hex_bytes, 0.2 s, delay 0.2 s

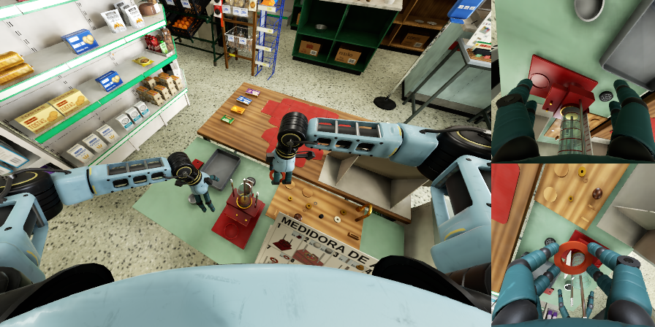R 115 511 288, 0 100 0, 4 0 -100, 38, tips 19 -27 131, 19 27 131, -19 28 131, -19 -27 131. L -145 641 270, 25 97 -1, 4 0 100, 112, tips 19 66 131, 19 -66 131, -19 -66 131, -19 66 131. Base. Camera 801, 0 84 55, 100 0 0

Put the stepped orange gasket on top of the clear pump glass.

61D8B773F7FD7EE9C1CAC800800800800800800800800800800800800800800800800800800000800800800800800800800800800800800800800800800
